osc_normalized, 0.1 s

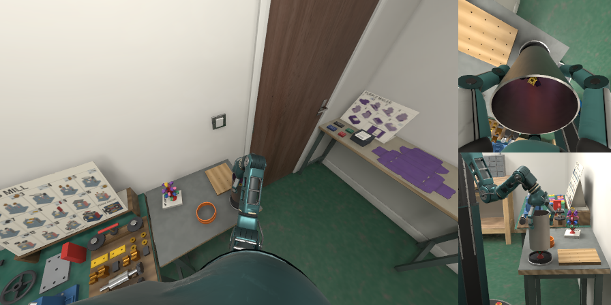R 530 113 201, 0 0 -100, -70 -71 0, 94, tips 0 -55 152, 48 27 152, -49 28 152. Base. Head 20 47. Camera 107 28 880, 64 23 -73, 34 -94 0

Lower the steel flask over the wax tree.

[0.000, 0.000, -0.053, 0.000, 0.000, 0.000, -0.08, 0.000, 0.000, 0.000, 0.000, 0.000, 0.000, 0.000, 0.000, 0.000, 0.000, 0.000, 0.000, 0.000, 0.000]
